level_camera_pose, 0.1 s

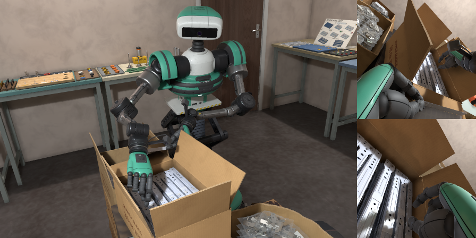R -142 577 735, -15 93 -34, 32 -28 -91, 1, tips 18 47 122, 21 82 126, 6 43 74, -10 41 65, -22 40 59. L -71 560 1017, -80 21 -56, -59 -11 80, 0, tips 15 -44 124, 17 -53 126, 7 -45 63, -10 -43 56, -22 -42 51. Base. Camera 1483, -2 40 92, 100 5 0
R464644434485593466532472409001t500500500i500500500m500500500r500500500l500500500 L482640504420521444441489580000t500500500i500500500m500500500r500500500l500500500 B500500500

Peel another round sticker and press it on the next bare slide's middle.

R465643434484594470533477408000t499505498i500501500 Lt503476488i505526487r500501501l501500501
